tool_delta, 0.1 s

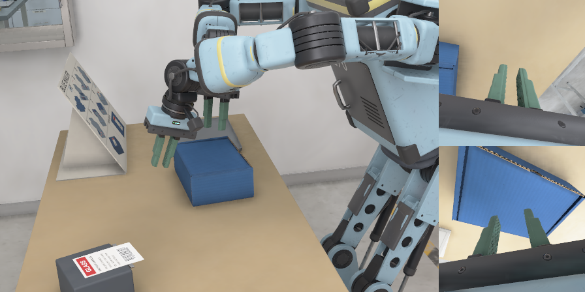R -38 534 1529, -11 98 -17, 78 -2 -63, 37. L -159 537 1304, -34 94 1, -88 -31 -35, 16. Base. Camera 1487, -2 36 93, 100 5 0

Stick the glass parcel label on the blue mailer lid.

R494489500496499483495 L544518499488505498500 B500500500
